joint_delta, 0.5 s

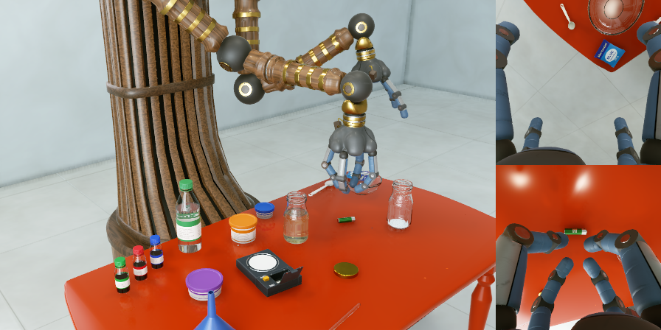R joints -72 46 74 71 -44 -88 -10, 623 146 111, 0 0 -100, 95 30 0, 37, tips 0 -33 177, 24 0 176, 0 24 175, -24 0 176. L joints 104 -9 -70 130 -8 -113 51, 469 451 231, 20 11 -97, 1 -99 -11, 195, tips 0 110 179, 110 0 179, 0 -110 179, -110 0 179. Torso joints 216. Camera 1439 -895 689, -72 59 -37, 64 77 -2

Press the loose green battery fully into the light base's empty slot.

R523490510444503551508505t500501502i508500503m500508503r493500503 L500501499500501499501500
